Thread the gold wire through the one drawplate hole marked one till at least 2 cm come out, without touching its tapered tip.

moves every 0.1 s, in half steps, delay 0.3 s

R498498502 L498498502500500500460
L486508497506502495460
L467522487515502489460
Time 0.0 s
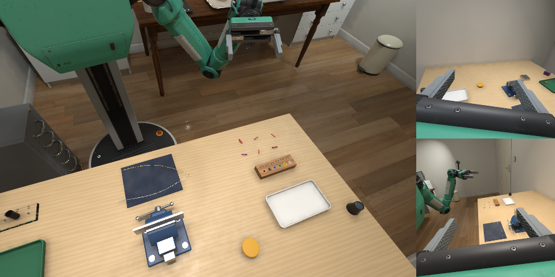C553 R380567305595513528529495404110e300635338 L532573369499512401400508502110e512647466

L450534478522504480460
L439542471528506477460
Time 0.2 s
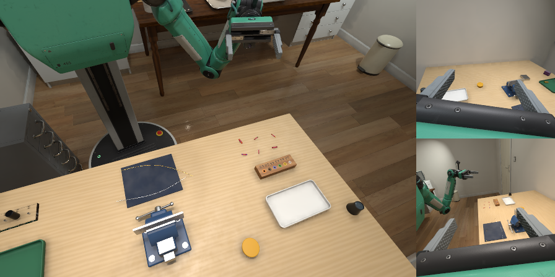C553 R380567305595513528529495404110e300635338 L532574369499512401400508502100e512647466

L433548470530508475477
L433550472530508475500
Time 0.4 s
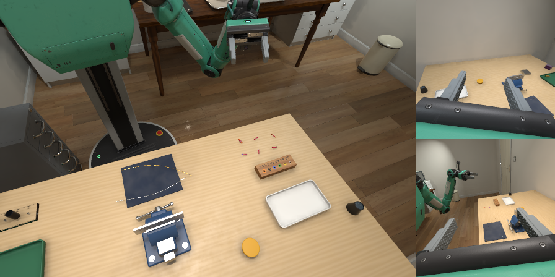C553 R380567305595513528529495404110e300635338 L527577367499519402401513504059e513646467

L433550474530510475500e540466476
L433548474532512477500e545466460
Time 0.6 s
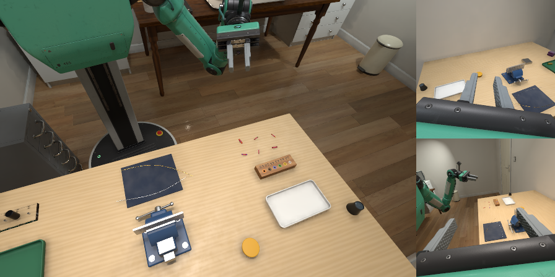C553 R380567305595513528529495404110e300635338 L521581364498529404403521508026e516643468

L433548474532512477500
L433550474532514477500
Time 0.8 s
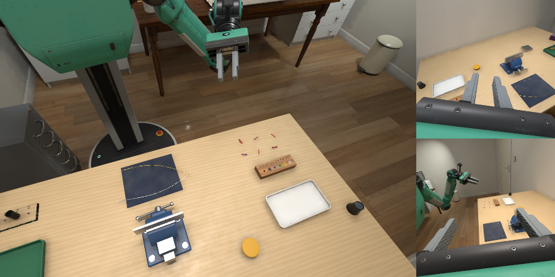C553 R380567305595513528529495404110e300635338 L514587360499539408405529513026e520640467

L433550474530516479500
L434550476530516481500
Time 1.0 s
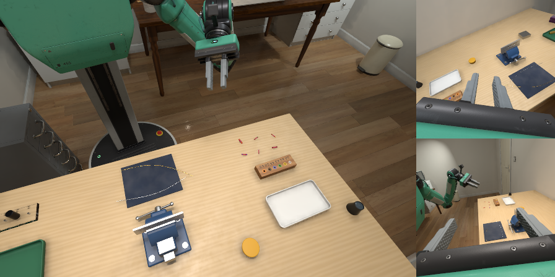C553 R380567305595513528529495404110e300635338 L507592358499549413408534521026e524637464

L436548476530518481500
L436548476532520481500
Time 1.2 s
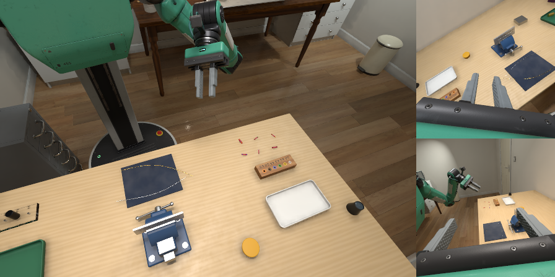C553 R380567305595513528529495404110e300635338 L500598355499559419413539529026e529633458

L434550476533520483500e511472415
L434552476531520485500e519454424
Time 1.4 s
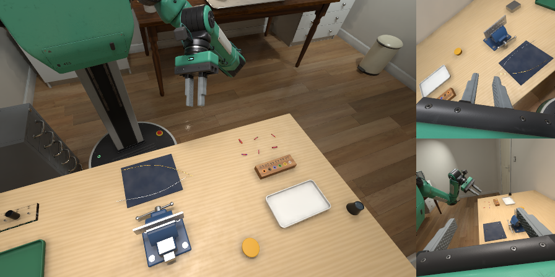C553 R380567305595513528529495404110e300635338 L494603352500567426418542538026e530631450

R500498504 L436552478531522487500e522444426
L438552479531522487500e515446422
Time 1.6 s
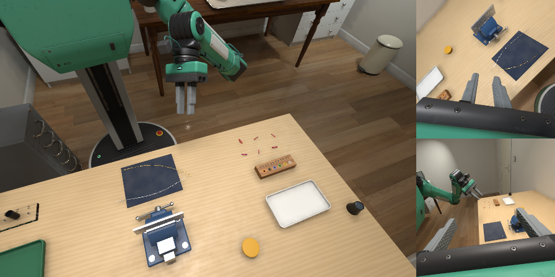C553 R380567305595513528529495404110e300635338 L487608349499575434424542549026e531630441

L438552479531522489500e507448421
L438552479531524489500e501448420
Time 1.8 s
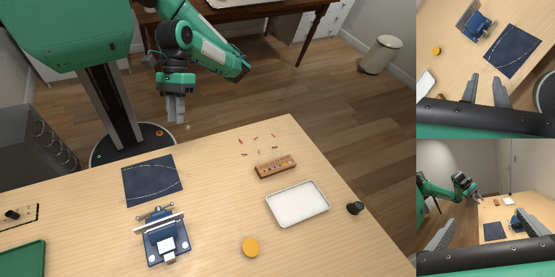C553 R380567305595513528529495404110e300635338 L480614347500582443430541559026e533625432

L440552479531526491500e495448422
L440556481532526493500e485458425
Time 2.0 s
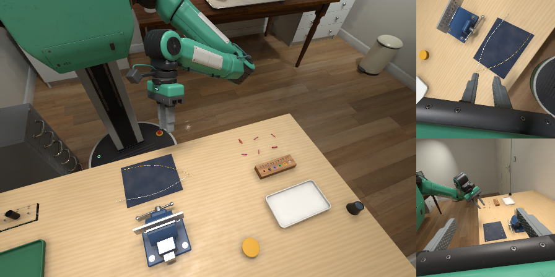C553 R380567305595513528529495404110e300635338 L474620344500588453437537568026e534620424

L442556481530524495500e478466428
L444558483530524495500e470472430
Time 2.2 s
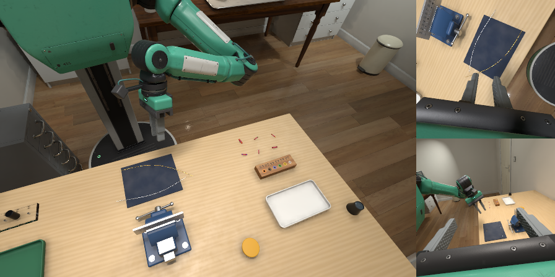C553 R380567305595513528529495404110e300635338 L467625342500593463445531577026e534614416

L448558482530526497500e460488435
L451560486530526497500e457498444
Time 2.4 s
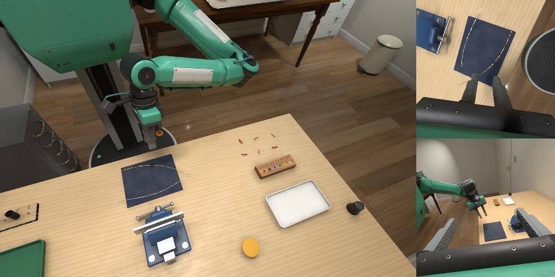C553 R380567305595513528529495404110e300635338 L461632340500597474453523585026e533609408

L457556488524520500500e466490451
L467548489514512499500e475488464
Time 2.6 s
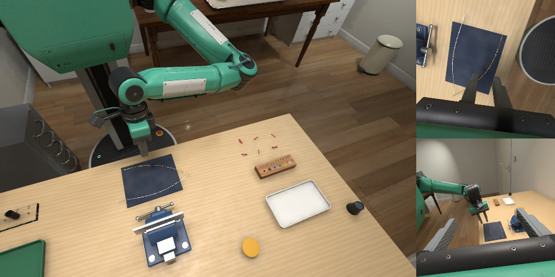C553 R380567305595513528529495404110e300635338 L456638338500599485461514591026e530606400

L481532494506506499500
L492514501
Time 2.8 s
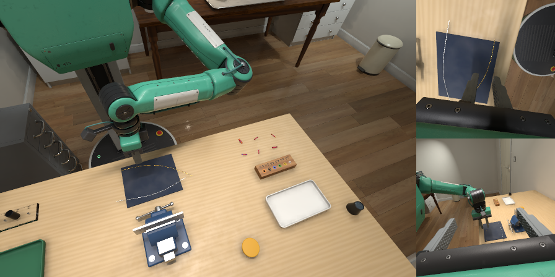C553 R380567305595513528529495404110e300635338 L451644336500600495469504595026e525606394

hold
L500498502
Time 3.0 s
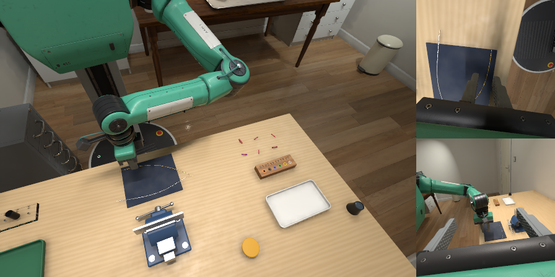C553 R380567305595513528529495404110e300635338 L448649335501600500473500596026e522605390

hold
hold
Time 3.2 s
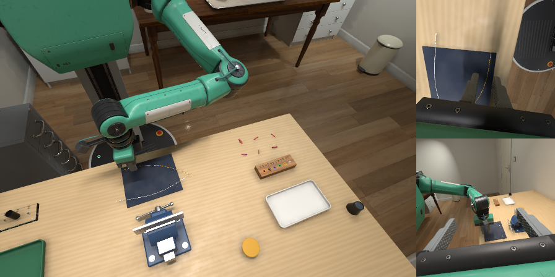C553 R380567305595513528529495404110e300635338 L447650335500600500473500596026e521605389

hold
L500496504
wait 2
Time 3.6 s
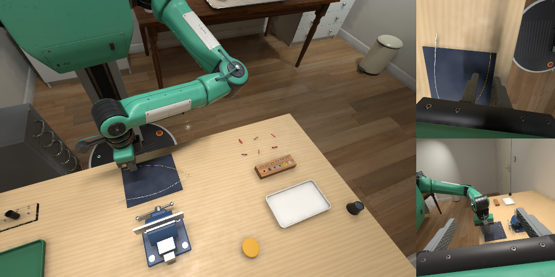C553 R380567305595513528529495404110e300635338 L447650334500600500473500596026e521605389

hold
L499508506500500500488
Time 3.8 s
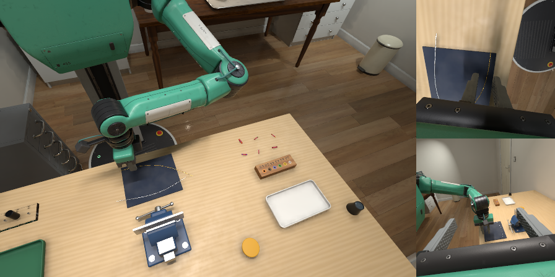C553 R380567305595513528529495404110e300635338 L447650335500600500473500596026e521605389

L497518508
L497524508500498502500
L498522504
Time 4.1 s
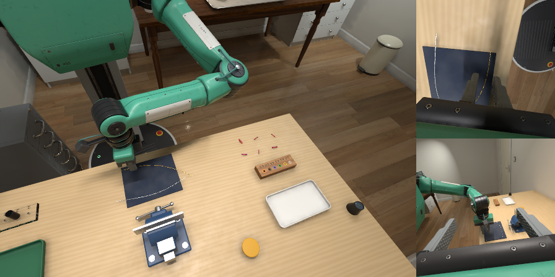C553 R380567305595513528529495404110e300635338 L447650335500600500473500596026e521605389

L500518502
L500514502
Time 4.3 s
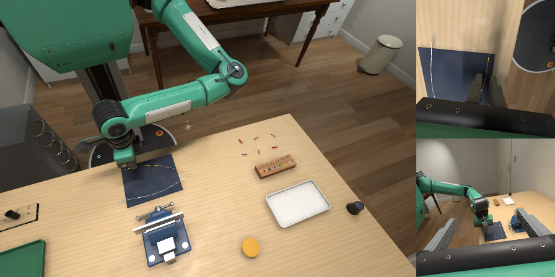C553 R380567305595513528529495404110e300635338 L446652335500600500473500596014e521606390

L500510504
L500508504
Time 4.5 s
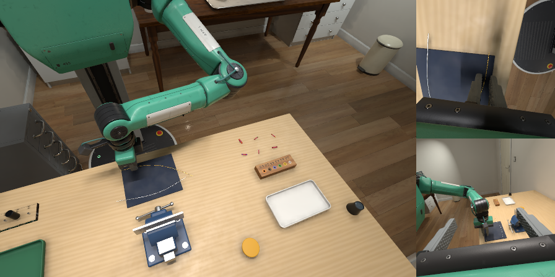C553 R380567305595513528529495404110e300635338 L446655335500600500472500596014e521607391

hold
hold
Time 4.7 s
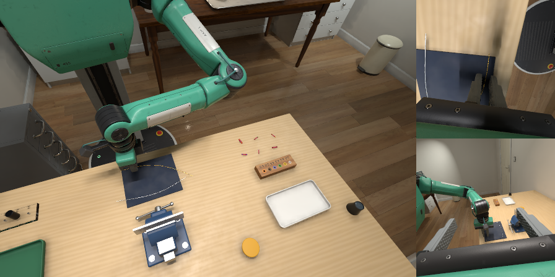C553 R380567305595513528529495404110e300635338 L446656335499600500472500596014e521608391

hold
L500504502500500500486
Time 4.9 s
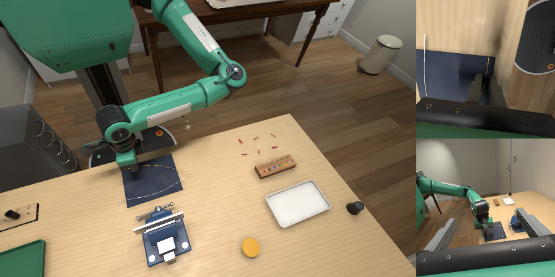C553 R380567305595513528529495404110e300635338 L446656335500600500472500596014e521608391

hold
hold
hold
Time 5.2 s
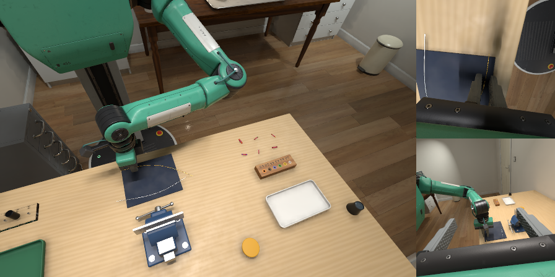C553 R380567305595513528529495404110e300635338 L446656335500600500472500596014e521608391

L500496504
L502478502
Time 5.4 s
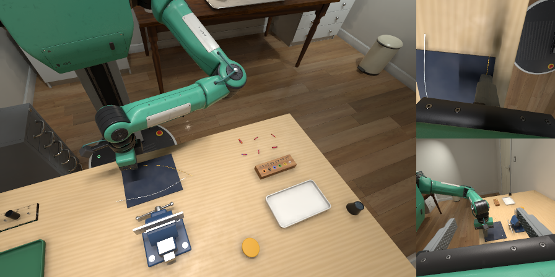C553 R380567305595513528529495404110e300635338 L446656335500600500472500596000e521608391

L502460502500496500500
L504448502502492502500
R500498504 L506450501504484504500
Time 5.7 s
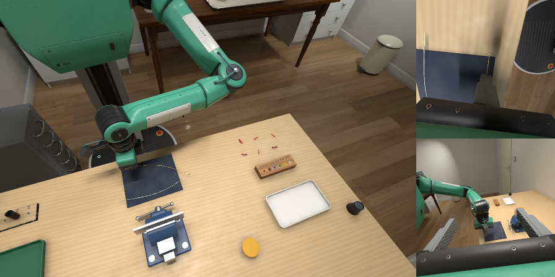C553 R380567305595513528529495404110e300635338 L446656336500600501472499596000e521608391

L510454499508476505500
L512458499511468507500e511466491
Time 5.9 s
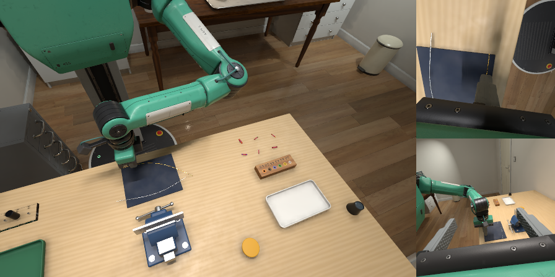C553 R380567305595513528529495404110e300635338 L446651335500600501471499596000e521606390

L512458497513466507500e515460493
L516458495511464509500
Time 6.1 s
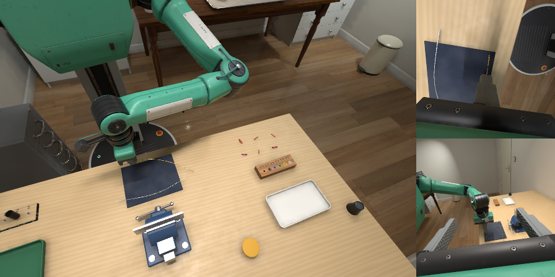C553 R380567305595513528529495404110e300635338 L447646335498600502465497593000e522605389

L520460494511464511500
L523466492511464511500
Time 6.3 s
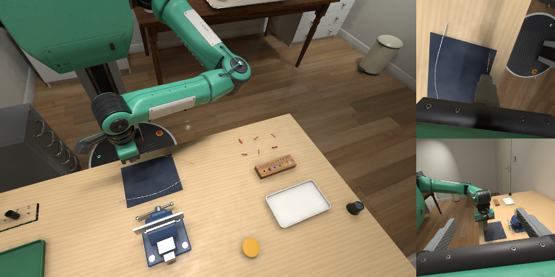C553 R380567305595513528529495404110e300635338 L448642335495600506454492588000e523602389

L527468488511464511500
L529472485509464511500
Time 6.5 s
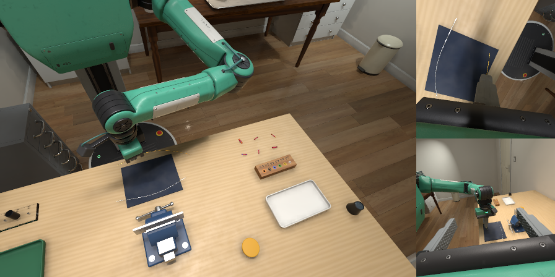C553 R380567305595513528529495404110e300635338 L450638334491599510443487581000e524599388

L531476483507464511500
L531480483507464513500
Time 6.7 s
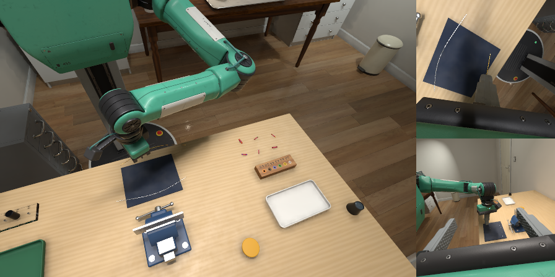C553 R380567305595513528529495404110e300635338 L452635333486598512434481573000e525598390

L532484481507464513500
L534488479505464514500
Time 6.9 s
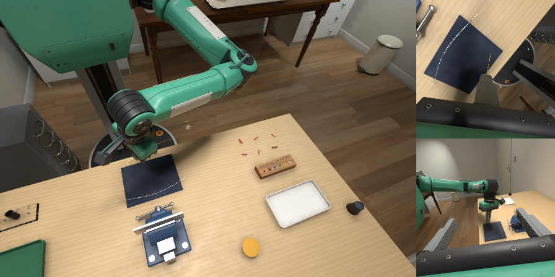C553 R380567305595513528529495404110e300635338 L455632331480597513426476563000e526598391

L534492477503464514500
L534494477503466514500
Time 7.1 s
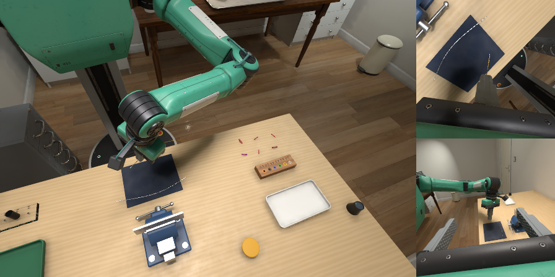C553 R380567305595513528529495404110e300635338 L458630328474596513420471552000e528598393

L536498477503464514500
L534500475501464516500
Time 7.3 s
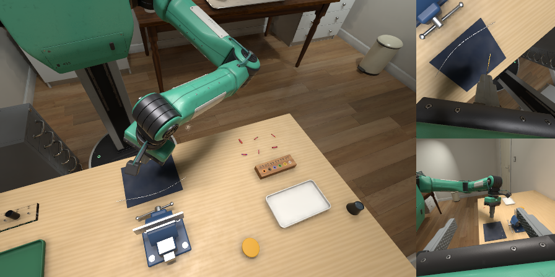C553 R380567305595513528529495404110e300635338 L462629326468594511415466540000e529599395

L534502473499464516500
L534504473499464514500
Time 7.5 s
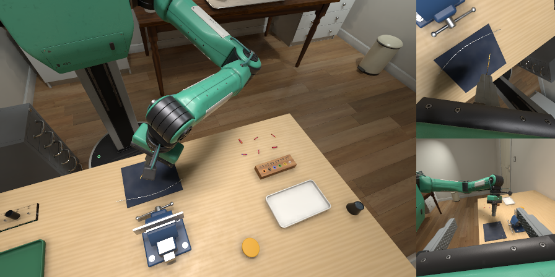C553 R380567305595513528529495404110e300635338 L465629323462592508412462529000e531599397

L532506471499464514500
L532508471497464514500
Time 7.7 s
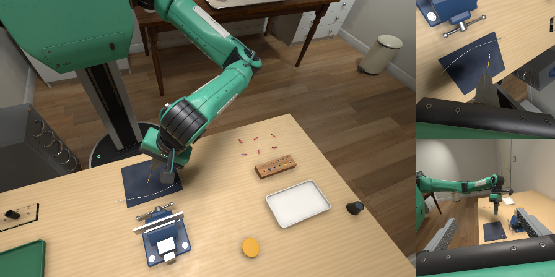C553 R380567305595513528529495404110e300635338 L469629320456590503412456517000e532601400

L531510469495464514500
L528510471495468512500
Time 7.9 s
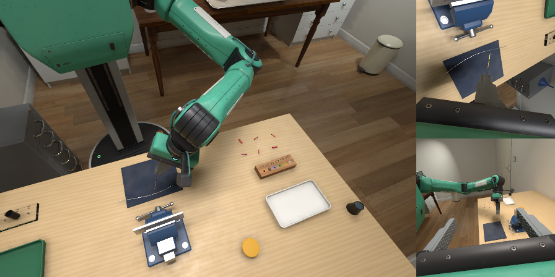C553 R380567305595513528529495404110e300635338 L472629317452587497413452505000e533602402

L524510474495470512500
L520508476495474510500
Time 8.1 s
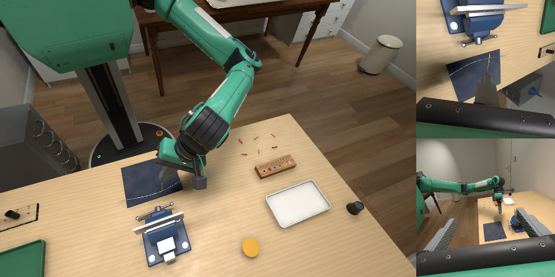C553 R380567305595513528529495404110e300635338 L475631313448585490415447494000e534604404

L514508481497480508500
L511508485497486506500
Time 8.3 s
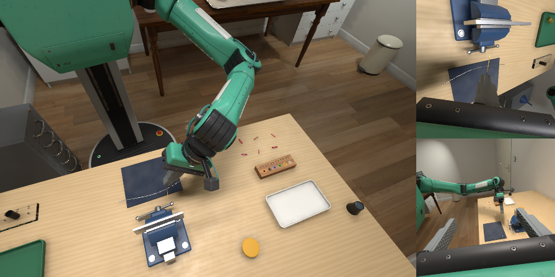C553 R380567305595513528529495404110e300635338 L478632310446582483419443486000e534606407

L509508485498492502500
L507506489
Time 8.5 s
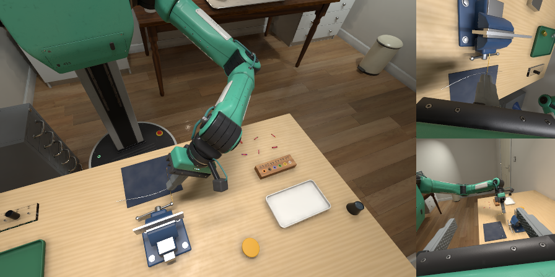C553 R380567305595513528529495404110e300635338 L480633308445580477422440480000e534608408

hold
L500500502
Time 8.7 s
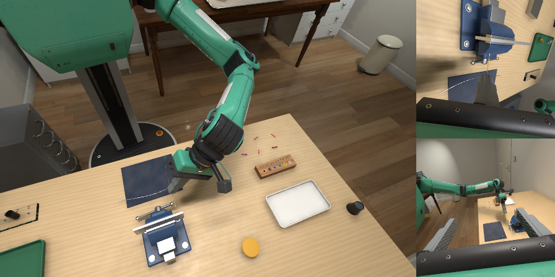C553 R380567305595513528529495404110e300635338 L481634306444579473425438477000e534609409

hold
hold
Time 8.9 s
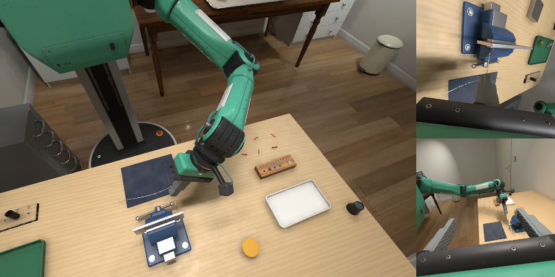C553 R380567305595513528529495404110e300635338 L482635304444579473425439476000e533609408

hold
L500498496
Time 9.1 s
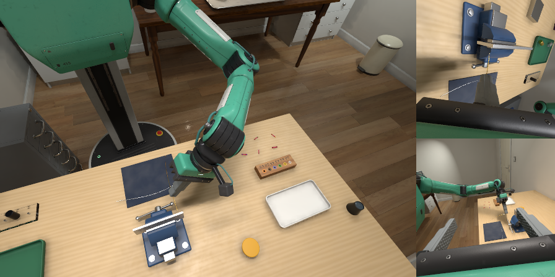C553 R380567305595513528529495404110e300635338 L481635304445579473424439476000e533609408

L499498490
L499498490
L501498492
